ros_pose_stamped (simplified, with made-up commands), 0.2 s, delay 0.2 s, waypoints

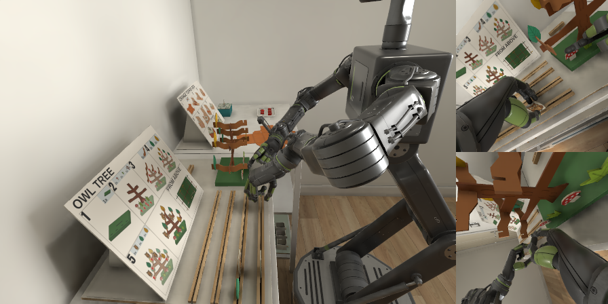R 390 57 122, -15 95 28, 68 30 -67, 0, tips 33 78 95, 29 110 122, 5 40 64, -10 37 59, -22 37 55. L 388 208 58, 5 1 -100, -100 -7 -5, 20, tips 15 -29 124, 24 -64 125, 6 -64 125, -10 -40 66, -22 -39 60. Base. Camera 320 880 554, 21 -87 -44, -98 -20 -7
right_pose: {position: {x: 0.3900, y: 0.0568, z: 0.1215}, orientation: {x: -0.534, y: -0.276, z: -0.253, w: 0.758}}
right_gripper: {position: 0.0000}
right_thumb: {thumb_x: 0.0332, thumb_y: 0.0776, thumb_z: 0.0946}
right_index: {index_x: 0.0286, index_y: 0.1099, index_z: 0.1216}
right_middle: {middle_x: 0.0054, middle_y: 0.0399, middle_z: 0.0641}
right_ring: {ring_x: -0.0097, ring_y: 0.0375, ring_z: 0.0588}
right_little: {little_x: -0.0219, little_y: 0.0373, little_z: 0.0547}
left_pose: {position: {x: 0.3875, y: 0.2082, z: 0.0575}, orientation: {x: -0.731, y: 0.681, z: -0.017, w: 0.021}}
left_gripper: {position: 0.0201}
left_thumb: {thumb_x: 0.0152, thumb_y: -0.0289, thumb_z: 0.1240}
left_index: {index_x: 0.0242, index_y: -0.0638, index_z: 0.1252}
left_middle: {middle_x: 0.0061, middle_y: -0.0641, middle_z: 0.1254}
left_ring: {ring_x: -0.0098, ring_y: -0.0397, ring_z: 0.0662}
left_little: {little_x: -0.0216, little_y: -0.0386, little_z: 0.0599}
base: {forward: 0.0000, left: 0.0000, turn_left: 0.000}

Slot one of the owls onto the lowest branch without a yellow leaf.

right_pose: {position: {x: 0.3896, y: 0.0566, z: 0.1214}, orientation: {x: -0.530, y: -0.279, z: -0.253, w: 0.760}}
right_thumb: {thumb_x: 0.0333, thumb_y: 0.0785, thumb_z: 0.0939}
right_index: {index_x: 0.0292, index_y: 0.1091, index_z: 0.1217}
right_middle: {middle_x: 0.0054, middle_y: 0.0399, middle_z: 0.0640}
right_ring: {ring_x: -0.0096, ring_y: 0.0371, ring_z: 0.0593}
right_little: {little_x: -0.0216, little_y: 0.0373, little_z: 0.0550}
left_pose: {position: {x: 0.3873, y: 0.2089, z: 0.0581}, orientation: {x: -0.735, y: 0.678, z: -0.022, w: 0.022}}
left_gripper: {position: 0.0036}
left_thumb: {thumb_x: 0.0153, thumb_y: -0.0360, thumb_z: 0.1240}
left_index: {index_x: 0.0232, index_y: -0.0534, index_z: 0.1253}
left_middle: {middle_x: 0.0061, middle_y: -0.0535, middle_z: 0.1255}
left_little: {little_x: -0.0214, little_y: -0.0386, little_z: 0.0600}
base: {forward: -0.0001, left: 0.0007, turn_left: 0.000}
